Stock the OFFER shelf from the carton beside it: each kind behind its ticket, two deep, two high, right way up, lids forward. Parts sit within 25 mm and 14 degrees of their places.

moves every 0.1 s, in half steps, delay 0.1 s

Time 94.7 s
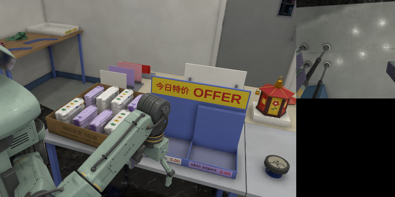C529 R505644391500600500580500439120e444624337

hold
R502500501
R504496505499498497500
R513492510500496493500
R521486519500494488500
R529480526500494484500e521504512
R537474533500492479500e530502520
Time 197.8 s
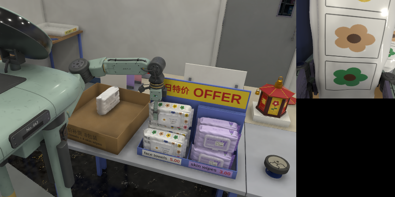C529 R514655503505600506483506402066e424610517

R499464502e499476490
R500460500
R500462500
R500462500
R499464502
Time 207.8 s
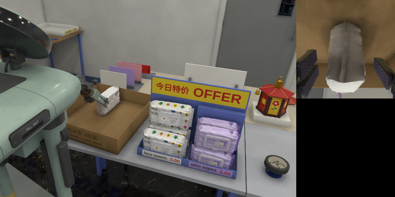C529 R434680564525577559408500539087e339653490

R509530524500500500460
R505516512502500501460
R502504504503500499460
R500498500500500500490
R500500500500500500490
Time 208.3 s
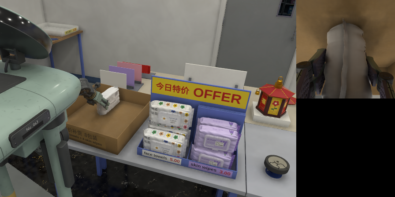C529 R435684567525576559408500539055e340655491

R500500500500500500490
R500500500500500500490
R500500500500500500490
R500500500500500500490
R500500500500500500490
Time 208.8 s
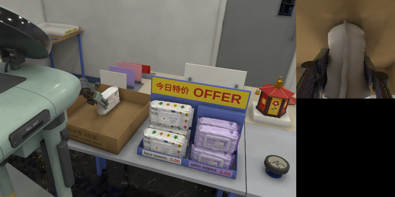C529 R435684567525576559408500539045e340655491

R500500500500500500490
R500500500500500500490
R500500500500500500490
hold
hold
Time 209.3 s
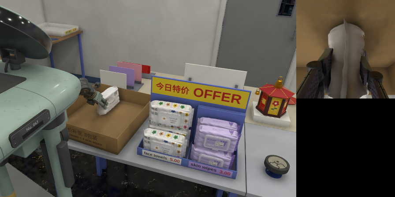C529 R435684567525576559408500539038e340655491

R500478500
R501454498497498501492
R511430488486492504500
R525418477474482508500
R541422466461472512500
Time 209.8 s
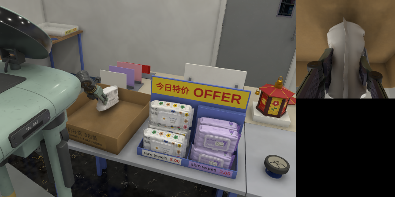C529 R438669564517585550405501531037e345644498

R549438459453466514500e595404575
R552448458447462511500e605410565
R552448461444462509500e600404546
R548452468442462504500e591402527
R544454475444462500500e580432521
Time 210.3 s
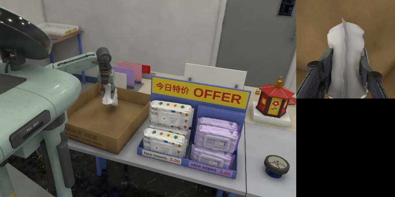C529 R450657555500599511400500501037e370619512

R540462479443462495500e571480525
R535470483443466490500e560498523
R527480493442468488500e547502515
R520484498442470485500e537518516
R513494501445472482500e524542518
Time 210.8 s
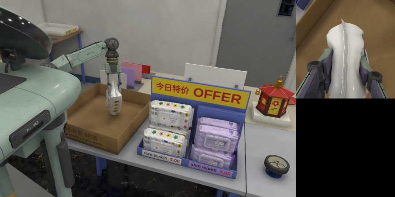C529 R459649551515589456405500468037e385617518

R508502502449476480500e514554520
R503510502459482483500e505550512
R502514501470488488500
R500522500485492494500
R500524500495496497500
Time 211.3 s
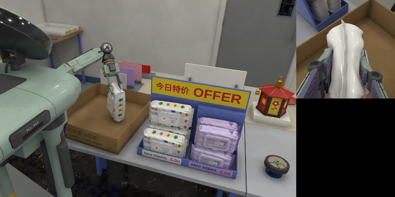C529 R460653552531571437410500456037e387629521

R500516500
hold
hold
R500500500500500500504
R500502500500500500538
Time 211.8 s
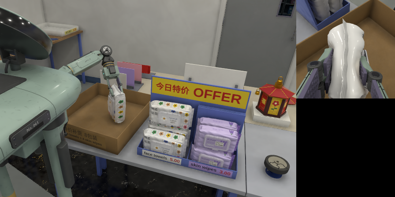C529 R460655552531571437410500456046e386630521

hold
hold
hold
hold
hold
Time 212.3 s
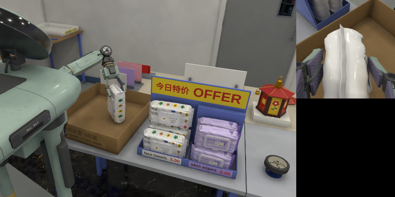C529 R460655552531571437410500456076e386631521

R497500501503502502500
R495498501517504507500
R492498502530504515500e484458488
R489496503547506522500
R488496505558508527500
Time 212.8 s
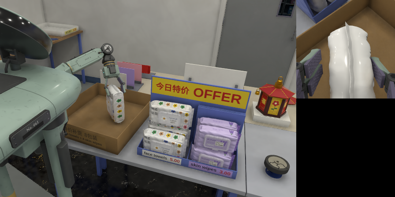C529 R458655552521585452409500459076e383623519

R488498505565510528500e471426467
R491500504569510528500
R493502500568508525500
R496502500567508525500e478462474
R497502501567510525500e486482485
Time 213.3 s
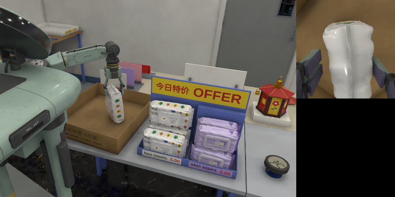C529 R456655553496599510406500466076e376607510

R500500500569510524500e492494493
R501500498570510522500e496506502
R501502498569510521500
R501506498570508519500e516494505
R501506498570508519500e523504513
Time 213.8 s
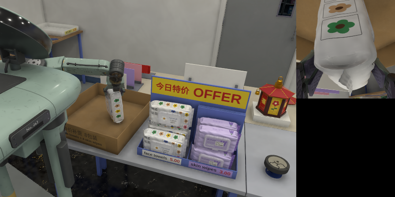C529 R456656553482572567403500474076e377605510

R501508498567510516500
R501508498558508512460
R501504498542506511490
R503502499528504507490
R500502500512502503490
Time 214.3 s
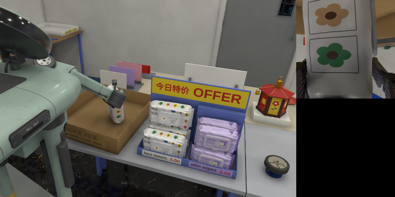C529 R456657552482531593402500481065e385604512

R500500500504500500490
R499500502500500500490
R499500502499500502490
R499500502499500502490
R500500500500500500490
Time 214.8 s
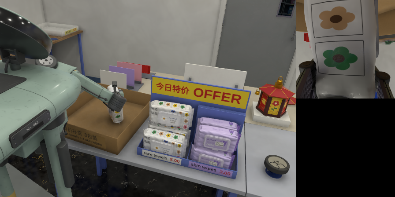C529 R456657552482531593402500481049e385604513

R500500500500500500490
R500500500500500500490
R500500500500500500490
R500500500500500500490
R499500502499500502490
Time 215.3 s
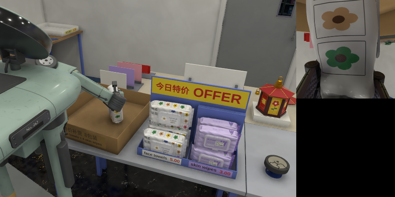C529 R456657552482531593402501481041e385605513

R499500502501500503490
hold
R500496500500500500500
R500478500492500498500
R500458500481498496500
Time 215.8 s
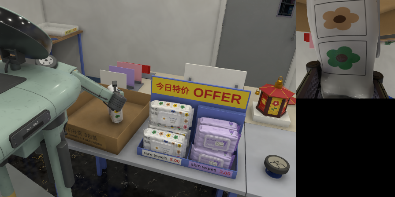C529 R456656552482533593402500481039e384604512

R499448502461498491500
R500450500444498484490
R499458502435498481500
R501464503430498478500
R502472501430500478500
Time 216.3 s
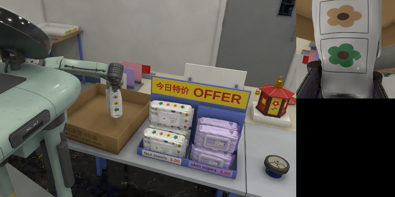C529 R456644552488575565403503478038e374606509

R501478498432500477500
R504482493431498476500
R507488483431496476500e515516513
R516494456434486478500e513498505
R525494429443476479500e505502503
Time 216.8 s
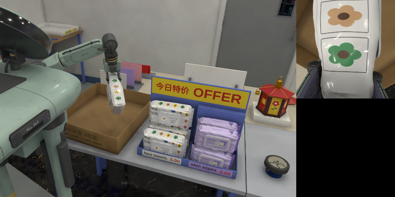C529 R458640548505599510405508470037e376612513

R534496404455468481500e495510501
R539498393468460484500e486508496
R548498385477456487500e484496491
R555498384481454489500e493500496
R561498390481454489500
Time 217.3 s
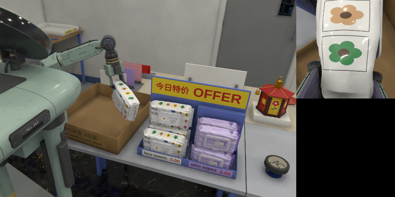C529 R469639521521597488423508437037e374613512

R571498393483452486500
R579498398486452485500
R586500402488454484500e530486508
R591502409489456482500e549500519
R595502416489456482500e562506524
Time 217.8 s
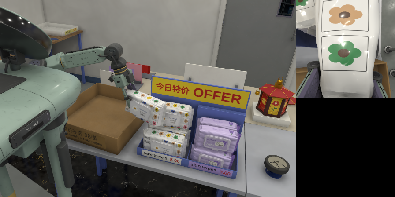C529 R490640495537592489456507410037e381609513

R593504427492458482500e571506525
R582510446496466484500e571516525
R557528482497478489500e548528521
R533546514e519534515
R514552524e496532511
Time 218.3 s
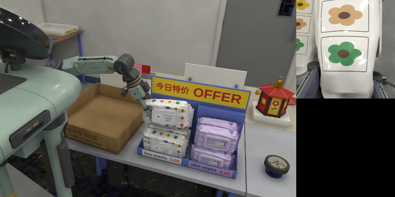C529 R507645486548588495480505402037e395613519

R505548512e493524508
R501540503
R501532503501498498504
R501520503
R499506502500500500528
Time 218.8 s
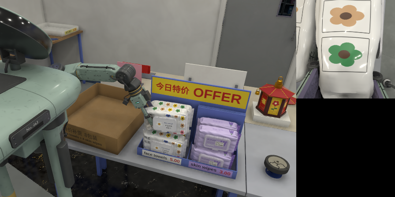C529 R508655487549587496481506402047e394618520

R500500500500500500500
hold
hold
R500498500
hold
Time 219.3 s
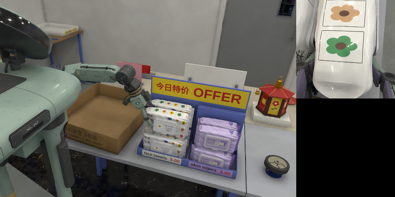C529 R508655487549587496481506402066e394618520

hold
hold
R500486500498500499507
R500472500
R501462498
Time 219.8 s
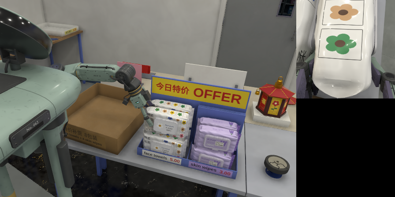C529 R508652487549587495481505402071e394618520

R501462498
R501460498e501480494
R499462497
R501464498
R498466499500500500500
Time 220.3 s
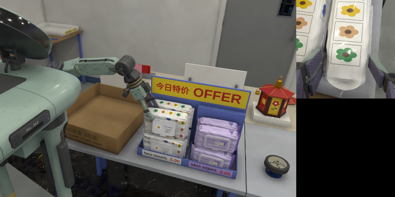C529 R508643487549587495481505402073e395613519

R497466498501500505500
R491466495503500515500e531474495
R481466489505498531500e562474496
R466466483507494543500e578468492
R437470466505486544500e545456482
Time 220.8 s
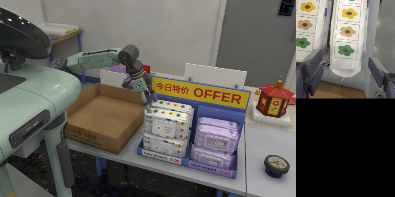C529 R504634485531595499482505402073e406607517

R410474453501480535500e495452476
R400482449497476521500e458466481
R410490453495478509500e443482486
R431496463494482503500
R452498475496488502500
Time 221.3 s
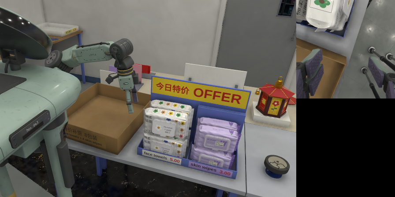C529 R482629473515599501499501400073e398600513

R477500487496494502500
R491500495
hold
hold
hold
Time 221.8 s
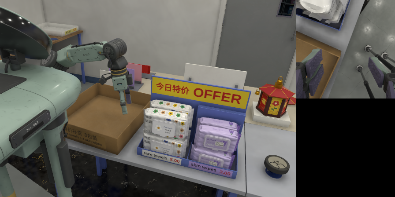C529 R478629472514599500502500400073e396600513

hold
hold
hold
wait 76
R516502512499506497500
R535504527500512493500
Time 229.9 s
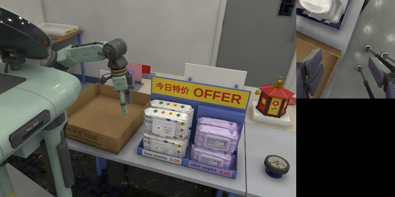C529 R479629472514599500501500400073e396600513

R556508544498520487500
R566508554496526484500e525544524
R571510557496530484500
R568508555495528485500
R552506542495520488500
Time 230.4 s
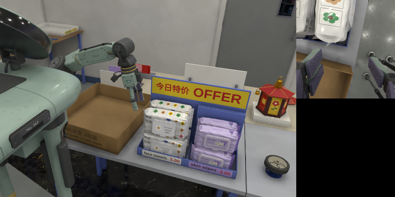C529 R494631484524597492480497402073e404612519

R535504527498512492500
R517502514501508494500
R507500504
hold
hold
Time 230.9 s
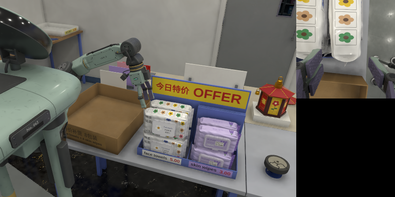C529 R501632489528595488471497404073e407615520

hold
hold
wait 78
R510504494511498502529
R522510490525498505500
R537518480541498510500e545432473
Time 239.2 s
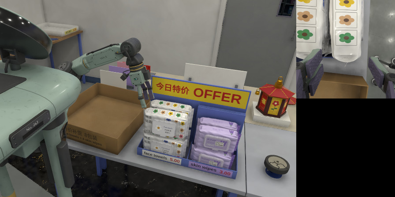C529 R502632488528596493472502404076e409611519

R544524475551496511500e575434467
R550526473559494511500e595442463
R550526473557492510500e606458460
R540524479544492507500e596478465
R531528483534492506500e577488470
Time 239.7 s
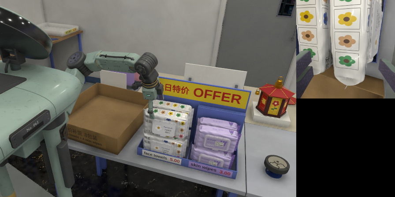C529 R514638482518591538474542413102e433599510

R520534493521494503500
R510538499512498500500
R503534502
R501528503
R500522500
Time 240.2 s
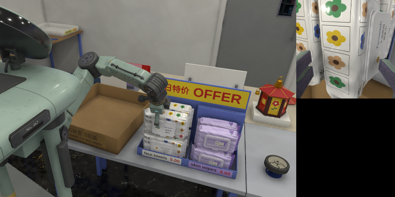C529 R517647481515585551477553419102e439600508

R500520500
R500520500
R500516500
R500510500
hold
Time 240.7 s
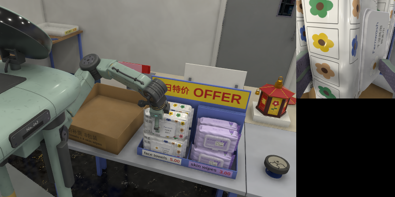C529 R517652481515585551476553418102e440602509

hold
hold
hold
R500498500500500500496
R499496502
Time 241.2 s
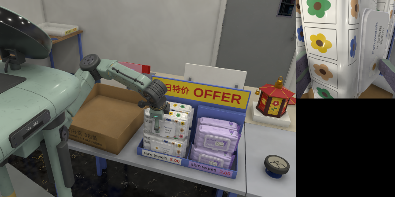C529 R517652481515585551476553418102e440602509

R501494503
R501494503500500500496
R502496501
R500496500500500500495
R500496500
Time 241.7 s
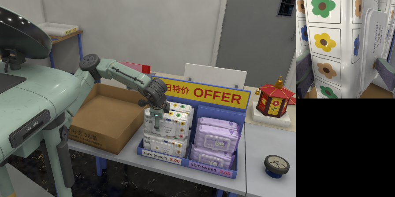C529 R518651482515585551476553418093e439601509

R500496500500500500494
hold
hold
R498500499500500500495
hold
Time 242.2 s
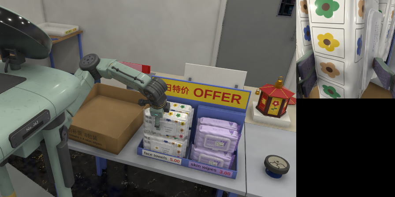C529 R518650481515585551476553418085e439601509

R500500500
hold
hold
hold
hold
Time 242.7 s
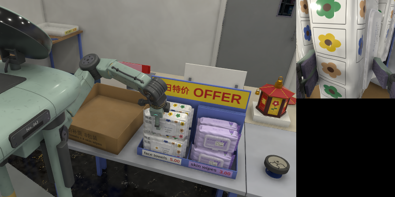C529 R517650481515585551476553418081e439601509

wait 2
R501500503500500500504
hold
R501502503
R501502503502500501504
R500504500
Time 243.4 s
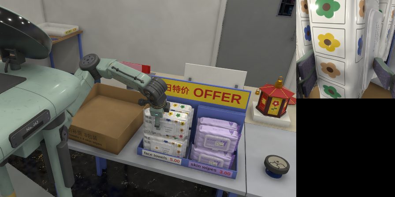C529 R518650482515585551476553418086e439601509

R501504498500500500505
R499504497
R499504497500500500505
hold
hold
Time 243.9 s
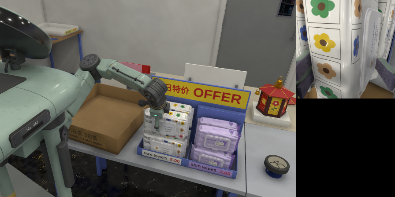C529 R518651481515585551476553419097e440602509

hold
hold
hold
hold
hold
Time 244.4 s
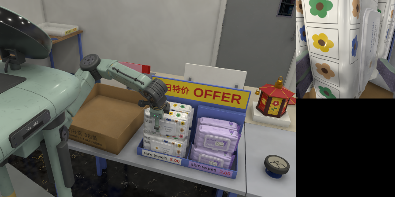C529 R518651481515585551476553419097e440602509

hold
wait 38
R500488500e496490495
R500476500e495486493
R498468499e495484493
R498466496e497486494
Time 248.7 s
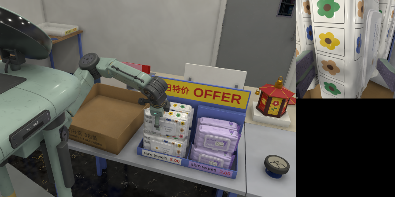C529 R517646481515585551476553419097e439599508

R496456491497498501500e496482491
R488446481494496499500e494480490
R472450465483488497500e486486496
R454460448472480493500e478496506
R436470431459472488500e465508517
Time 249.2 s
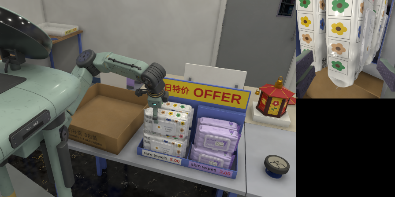C529 R512635474514590542484543411097e436596507

R423474417451464481500e451514525
R418476414448460477500e440518528
R427478423456464477500e440518523
R444484440465470480500e451516518
R463490460476478486500e464510511
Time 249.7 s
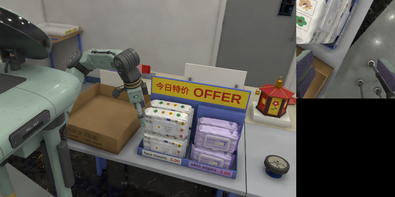C529 R492629453526596509520504402097e422599512

R481496480
hold
R501502498
hold
hold
